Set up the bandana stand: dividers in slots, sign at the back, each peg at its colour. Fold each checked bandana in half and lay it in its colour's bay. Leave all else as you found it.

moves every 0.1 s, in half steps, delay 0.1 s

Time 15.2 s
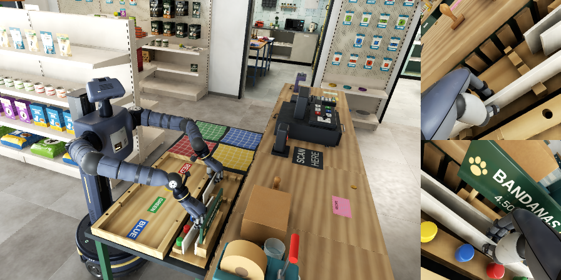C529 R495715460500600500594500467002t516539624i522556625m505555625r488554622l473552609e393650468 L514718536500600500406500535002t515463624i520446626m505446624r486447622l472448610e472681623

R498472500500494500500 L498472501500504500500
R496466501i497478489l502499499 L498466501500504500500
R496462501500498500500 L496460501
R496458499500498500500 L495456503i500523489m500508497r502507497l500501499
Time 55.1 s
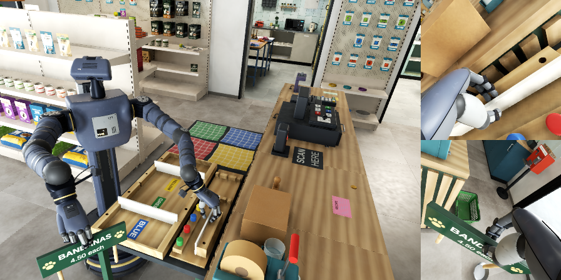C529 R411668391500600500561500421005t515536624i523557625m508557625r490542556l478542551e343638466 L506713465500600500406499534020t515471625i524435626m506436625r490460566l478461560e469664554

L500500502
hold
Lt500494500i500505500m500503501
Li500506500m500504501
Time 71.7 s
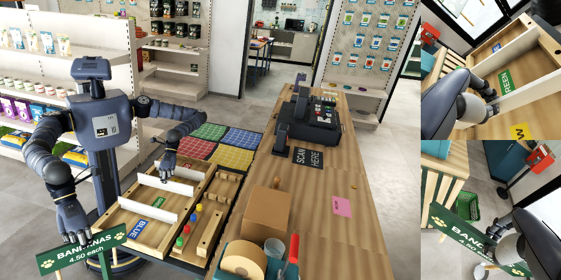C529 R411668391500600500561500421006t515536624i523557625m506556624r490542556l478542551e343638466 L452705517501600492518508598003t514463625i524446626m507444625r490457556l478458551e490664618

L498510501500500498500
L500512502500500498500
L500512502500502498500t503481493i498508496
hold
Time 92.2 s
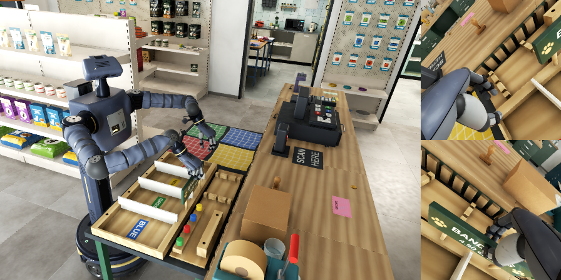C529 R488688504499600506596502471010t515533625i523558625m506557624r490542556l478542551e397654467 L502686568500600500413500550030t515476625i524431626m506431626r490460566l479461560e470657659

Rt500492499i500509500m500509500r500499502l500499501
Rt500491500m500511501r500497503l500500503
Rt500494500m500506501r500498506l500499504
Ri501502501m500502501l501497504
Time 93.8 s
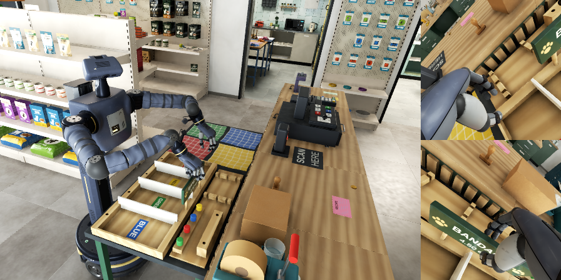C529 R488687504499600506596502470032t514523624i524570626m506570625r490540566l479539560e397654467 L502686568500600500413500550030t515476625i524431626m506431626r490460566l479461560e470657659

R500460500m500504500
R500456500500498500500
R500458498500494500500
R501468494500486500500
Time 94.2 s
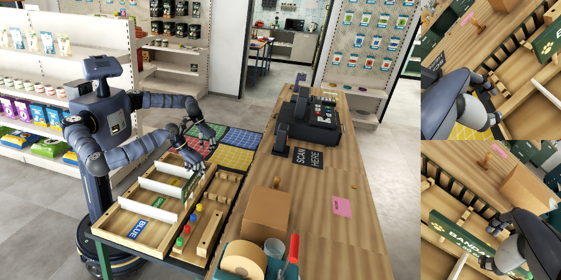C529 R488679504499600505596502471044t514517624i524576626m506576625r490540566l479539560e398650467 L502686568500600500413500550030t515476625i524431626m506431626r490460566l479461560e470657659

R505480489498478500500
R506490485499472498500
R506494483499470498500
R504496482500468498500
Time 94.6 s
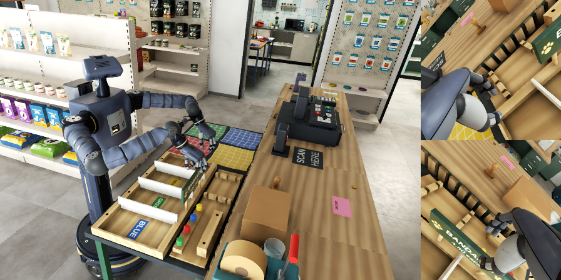C529 R489675502499600504599501488044t514517624i524576626m506576625r490540566l479539560e397649466 L502686568500600500413500550030t515476625i524431626m506431626r490460566l479461560e470657659

R506496483500468500500
R506498485498468500500
R505496487499466498500
R506496485498466500500e498496500
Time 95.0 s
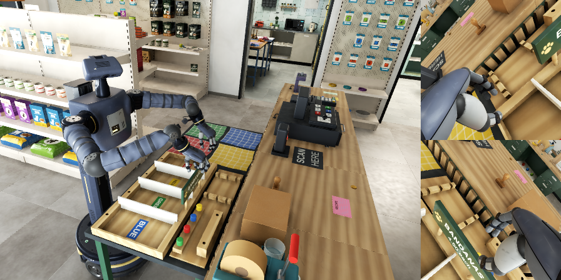C529 R490675498499600504599501512044t514517624i524576626m506576625r490540566l479539560e396650466 L502686568500600500413500550030t515476625i524431626m506431626r490460566l479461560e470657659

R506496483498468500500
R506496483499468498500
R506498485499466498500
R506496483498466500500
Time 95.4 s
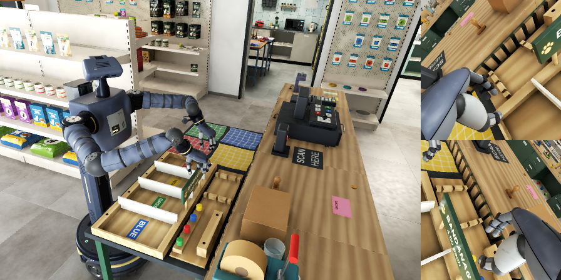C529 R492674495499600502593500536044t514517624i524576626m506576625r490540566l479539560e397650466 L502686568500600500413500550030t515476625i524431626m506431626r490460566l479461560e470657659

R506496485498468500500
R506496485498468500500
R504496484498466500500
R506496485498466500500
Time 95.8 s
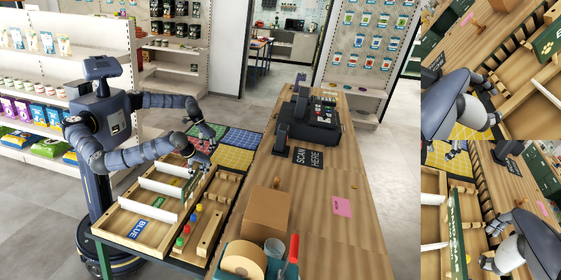C529 R493673491499600501582500557044t514517624i524576626m506576625r490540566l479539560e400650469 L502686568500600500413500550030t515476625i524431626m506431626r490460566l479461560e470657659

R506502483499468498500
R508516485499470498500
R507530487500472500500
R509546488500476500500
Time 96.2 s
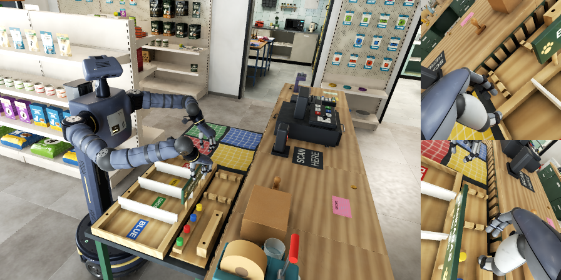C529 R494675488500600500566500575044t514517624i524576626m506576625r490540566l479539560e405649474 L502686568500600500413500550030t515476625i524431626m506431626r490460566l479461560e470657659

R509560490498478500500
R508566494498482500500
R505568495500488500500
R501568496500494500500
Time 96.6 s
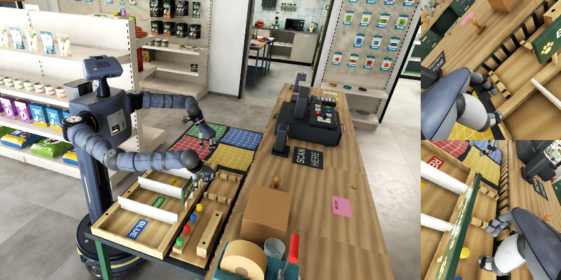C529 R496688486500600500555500584044t514517624i524576626m506576625r490540566l479539560e410652479 L502686568500600500413500550030t515476625i524431626m506431626r490460566l479461560e470657659

R498568500
R496564499e493528494
R496560501500500500500
R498546501
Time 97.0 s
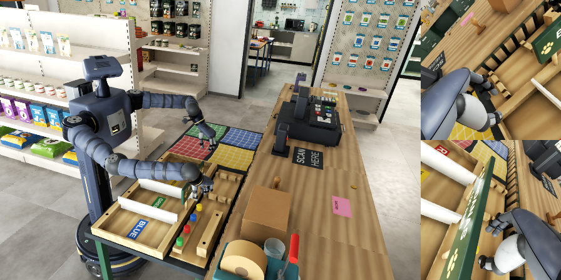C529 R496702486500600500553500585044t514517624i524576626m506576625r490540566l479539560e410658480 L502686568500600500413500550030t515476625i524431626m506431626r490460566l479461560e470657659

R500530502
R500512500
hold
hold
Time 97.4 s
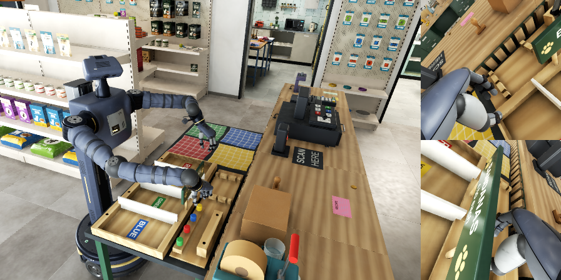C529 R496707486500600500553500585044t514517624i524576626m506576625r490540566l479539560e410662480 L502686568500600500413500550030t515476625i524431626m506431626r490460566l479461560e470657659

R500504502
R500510502
R500520502
R500524500500498500500
R500528500
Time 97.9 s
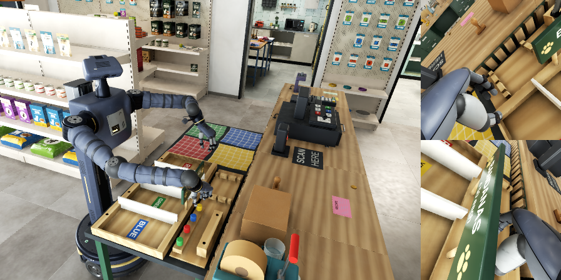C529 R496710486500600500553500585044t514517624i524576626m506576625r490540566l479539560e410663480 L502686568500600500413500550030t515476625i524431626m506431626r490460566l479461560e470657659

R501526502
R500520502
R500514500
hold
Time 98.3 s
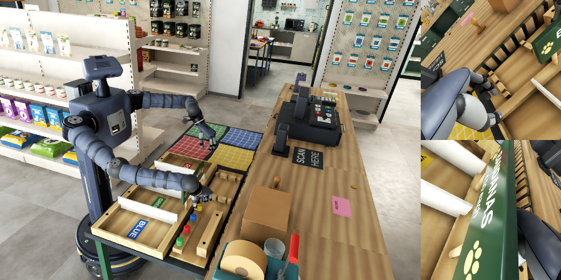C529 R496715487500600500552500585044t514517624i524576626m506576625r490540566l479539560e410665482 L502686568500600500413500550030t515476625i524431626m506431626r490460566l479461560e470657659

hold
hold
Rt501505500i500494500m500495500
hold
Rt500505500i500494500m500495500
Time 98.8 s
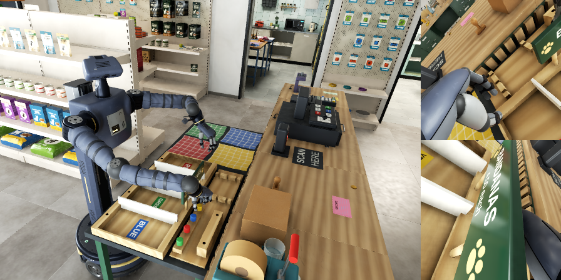C529 R496716486500600500552500585042t515518624i524575626m506575625r490540566l479539560e410665482 L502686568500600500413500550030t515476625i524431626m506431626r490460566l479461560e470657659

Rt500504500i500493500m500495500
Rt500503500i500494500m500495500
Rt500503500i500493499m500495500
Rt500504500i500493499m500495500
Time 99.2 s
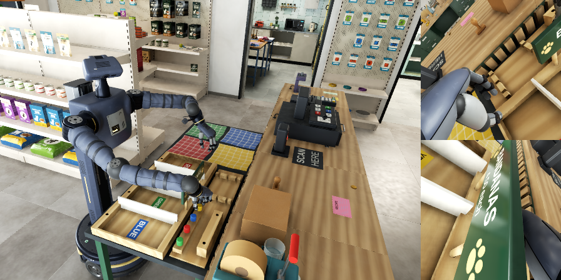C529 R496716486500600500552500585028t515524624i524566626m506568625r490540566l479539560e410665482 L502686568500600500413500550030t515476625i524431626m506431626r490460566l479461560e470657659

Rt500504500i500494500m500495500
Rt500504500m500495500
Rt500501500i499500500m500499500
Rt500507499i499497499m500498499r500500499l500500499
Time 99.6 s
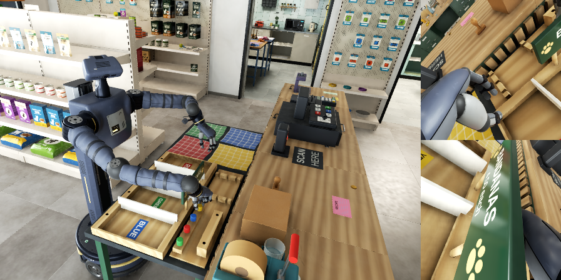C529 R496716486500600500552500585021t515526625i524560626m506563626r490540566l479539560e410665482 L502686568500600500413500550030t515476625i524431626m506431626r490460566l479461560e470657659

Rt501514496i499494497m500495497r500500497l501500497
Rt502518495i499492497m500492496
Rr500500497
Rt501517495i498491497m500491496r500500497l501500497
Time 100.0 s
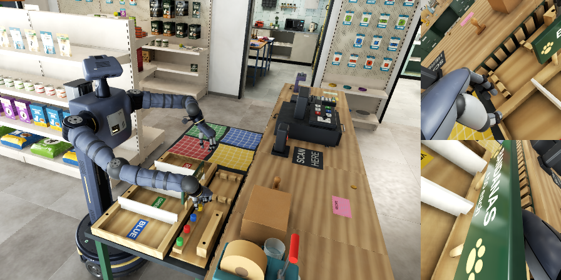C529 R496716486500600500552500585018t515528624i524559625m506563625r490540563l479539557e410665482 L502686568500600500413500550030t515476625i524431626m506431626r490460566l479461560e470657659

hold
Rm499491497r500500497
Rr500500497l500500498
hold
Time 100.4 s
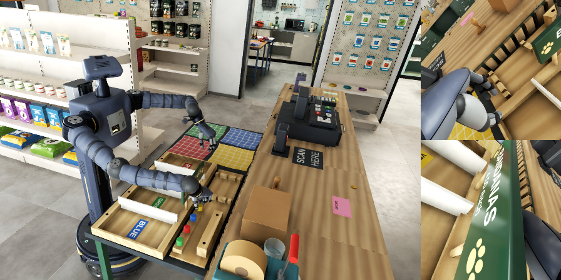C529 R496716486500600500552500585018t515528624i524559625m506563625r490540560l480539555e410665482 L502686568500600500413500550030t515476625i524431626m506431626r490460566l479461560e470657659

R500498500
R500494500r500501498l500501498
R500488500
R500480500
